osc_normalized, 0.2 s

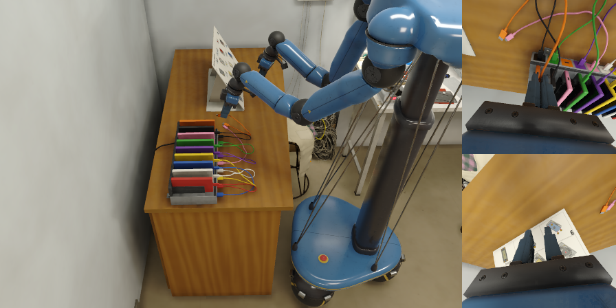R 481 -409 908, 29 -8 -95, 27 96 0, 23. L 603 -94 905, 34 6 -94, -19 98 0, 6. Base. Camera 322 1218 1915, 14 -72 -68, -98 -18 -1

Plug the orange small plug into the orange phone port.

[0.000, 0.000, 0.000, 0.000, 0.000, 0.000, 0.51, 0.001, 0.001, -0.114, 0.000, 0.000, 0.000, 1.00, 0.000, 0.000, 0.000]
